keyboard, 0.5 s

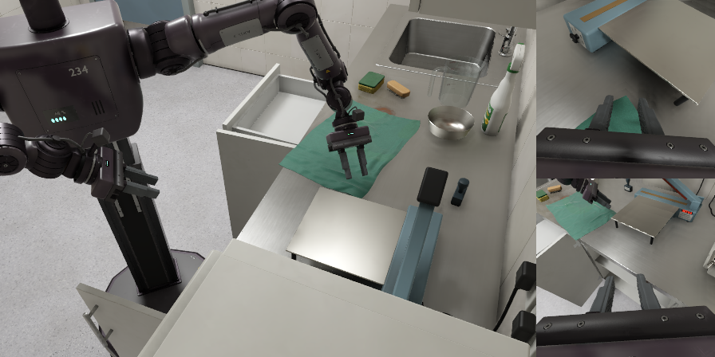R -277 640 658, 76 62 20, 26 0 -97, 32. L 207 813 863, 19 68 -71, -97 0 -26, 36. Camera 1788, -3 69 72, 100 4 0

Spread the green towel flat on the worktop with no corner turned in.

L> d6 f27 s17 e1
